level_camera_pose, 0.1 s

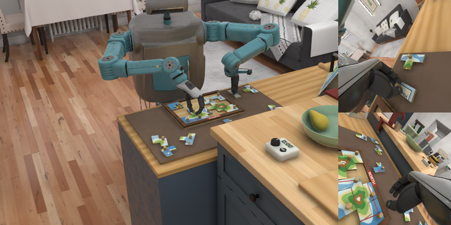R 58 879 1633, 0 100 0, 78 0 -62, 19, tips 15 30 124, 23 64 125, 7 63 125. L 266 932 1916, 0 100 0, -15 0 -99, 6, tips 15 -33 124, 24 -54 126, 7 -56 125. Base. Camera 968, -3 48 88, 100 6 0
R514720658500600500578500438019t500500500i500500500m500500500 L567733729500600500485500401006t500500500i500500500m500500500 B500500500

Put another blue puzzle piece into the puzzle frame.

R515720658500600500578500438019i500501500 L567733729500600500485500401000t500494499i499498500m499503499
